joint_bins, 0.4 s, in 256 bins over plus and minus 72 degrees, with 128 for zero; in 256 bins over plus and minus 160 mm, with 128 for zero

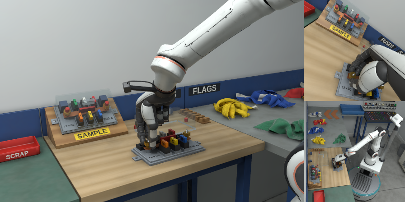R joints 36 -5 129 -46 32 50, 436 -328 53, 1 0 -100, 43 -91 0, 16, tips 15 48 176, 33 86 178, 9 85 177, -15 61 80, -31 59 72. Torso joints 402. Base. Camera 310 536 415, 12 -96 -26, -99 -12 -2

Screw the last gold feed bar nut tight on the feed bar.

128 128 128 128 128 128 41 128 125 128 128 131 128 128 132 128 128 128 128 128 128 128 128 128 128 128
